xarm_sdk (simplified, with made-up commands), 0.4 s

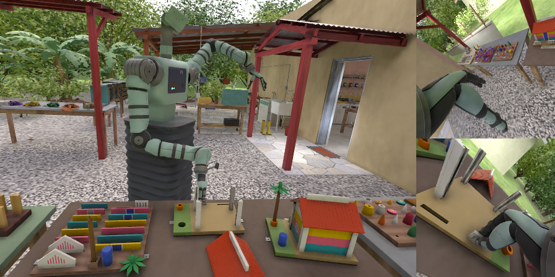R 361 -248 751, 3 0 -100, 37 -93 1, 2, tips 13 30 104, 18 43 106, 3 46 104. L 435 355 1231, 0 0 -100, -100 0 0, 81, tips 13 10 103, 18 -89 104, 3 -90 105. Base. Camera 679 -1042 1280, -35 90 -27, 92 38 6
right.set_servo_cartesian([360.8, -248.1, 751.2, 179.5, -1.7, 21.8])
right.set_gripper_position(23)
right.move_thumb(12.7, 29.6, 104.5)
right.move_index(18.1, 42.9, 105.6)
right.move_middle(3.1, 45.7, 104.4)
left.set_servo_cartesian([434.7, 354.8, 1230.5, -179.9, 0.0, -89.9])
left.set_gripper_position(850)
left.move_thumb(12.7, 10.3, 103.3)
left.move_index(17.8, -89.0, 104.3)
left.move_middle(3.4, -89.5, 105.2)
base.move(0.0, 0.0, 0.0)

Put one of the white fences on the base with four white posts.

right.set_servo_cartesian([360.9, -248.1, 750.9, 179.5, -1.7, 21.8])
right.set_gripper_position(68)
right.move_thumb(12.3, 26.6, 104.7)
right.move_index(18.1, 45.7, 107.0)
right.move_middle(3.0, 48.2, 104.8)
left.set_servo_cartesian([434.9, 354.8, 1230.4, -179.9, 0.0, -89.9])
